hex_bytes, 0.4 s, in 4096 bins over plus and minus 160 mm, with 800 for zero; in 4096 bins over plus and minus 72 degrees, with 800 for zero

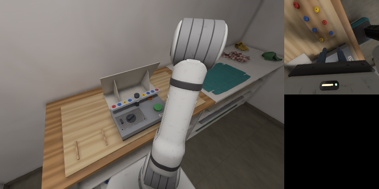R 212 544 535, 0 100 1, 4 1 -100, 34. Base. Camera 660, 0 69 73, 100 0 0

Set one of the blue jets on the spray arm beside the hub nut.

9FD80B9AC7FE7FD6DEB19800800800
